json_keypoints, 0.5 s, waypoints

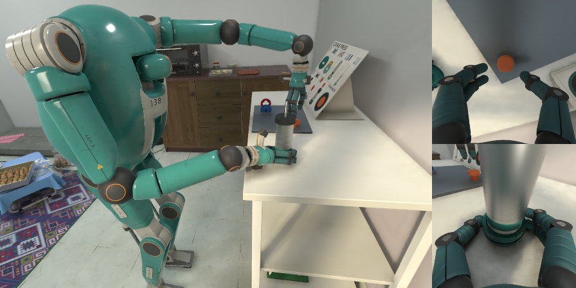R 545 11 796, 68 67 -28, 72 -68 12, 65, tips 0 -43 145, 12 37 145, -12 42 146. L 612 229 870, 0 -2 -100, 52 85 -1, 55, tips 0 37 145, 12 -36 147, -12 -35 147. Base. Camera 459 -687 1205, -18 86 -47, 98 16 -7
{"right": {"points": [463.2, -69.2, 829.8, 514.6, 40.6, 790.7, 576.0, -17.9, 800.6], "thumb": [0.0, -43.1, 145.0], "index": [11.5, 36.9, 145.4], "middle": [-11.5, 41.8, 145.5]}, "left": {"points": [611.1, 231.5, 989.9, 631.2, 261.2, 869.4, 591.9, 197.4, 870.4], "thumb": [0.0, 36.6, 145.5], "index": [11.5, -35.6, 146.6], "middle": [-11.5, -35.4, 146.6]}, "base": [0.0, 0.0, 0.000]}

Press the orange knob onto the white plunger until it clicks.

{"right": {"points": [463.1, -69.4, 829.3, 515.3, 39.7, 790.3, 575.2, -17.4, 799.9], "thumb": [0.0, -42.1, 146.0], "index": [11.5, 37.1, 145.6], "middle": [-11.5, 40.3, 145.5]}, "left": {"points": [611.0, 232.2, 969.8, 631.6, 263.0, 849.7, 593.0, 198.8, 850.0], "thumb": [0.0, 36.5, 145.5], "index": [11.5, -35.6, 146.7], "middle": [-11.5, -35.7, 146.6]}}
